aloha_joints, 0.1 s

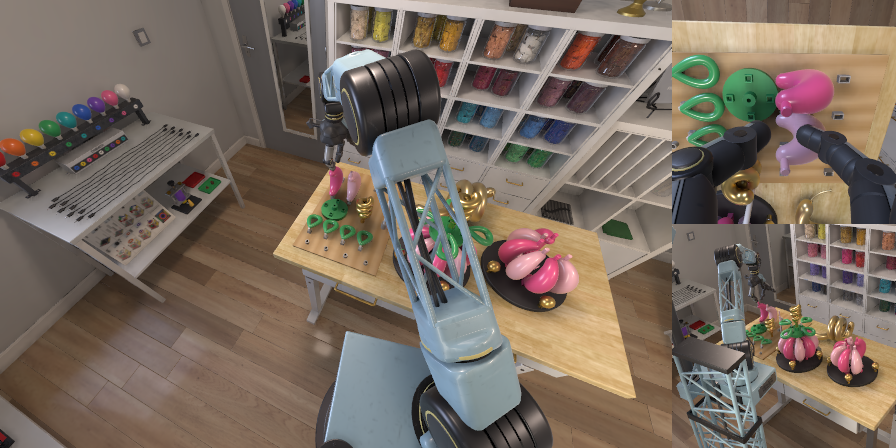R joints -38 46 -15 72 11 64 35, 773 399 221, 1 -1 -100, 98 -20 1, 23, tips 0 -25 176, 30 123 159, 0 22 178, -30 122 159. Torso joints 634. Base. Camera 13 221 848, 59 14 -79, 22 -97 0
[-0.660, 0.800, -0.255, 1.249, 0.185, 1.110, 0.604, 0.15, 0.000, -0.025, 0.176, 0.030, 0.123, 0.159, 0.000, 0.022, 0.178, -0.030, 0.122, 0.159, 0.634, 0.000, 0.000, 0.000]

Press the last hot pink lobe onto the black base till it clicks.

[-0.658, 0.818, -0.242, 1.228, 0.185, 1.100, 0.578, 0.15, 0.000, -0.025, 0.176, 0.030, 0.125, 0.157, 0.000, 0.022, 0.178, -0.030, 0.125, 0.156, 0.635, 0.000, 0.000, 0.000]
